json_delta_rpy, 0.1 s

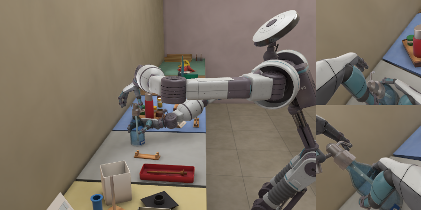R 863 245 99, 20 95 -23, 98 -20 1, 74, tips 26 11 153, 32 105 154, 7 107 155. L 883 235 262, 0 1 -100, -100 2 0, 112, tips 27 9 153, 30 -123 154, 6 -123 154. Base. Camera -212 1682 848, 50 -81 -31, -85 -52 -3

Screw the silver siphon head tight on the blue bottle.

{"right": {"grip": 0.50}, "left": {"position": {"x": -1.9, "y": -1.8, "z": -0.3}, "rotation": {"roll": 0.0, "pitch": -0.3, "yaw": -0.3}, "grip": 0.96, "thumb": {"thumb_x": -1.1, "thumb_y": -0.2, "thumb_z": 0.1}}}
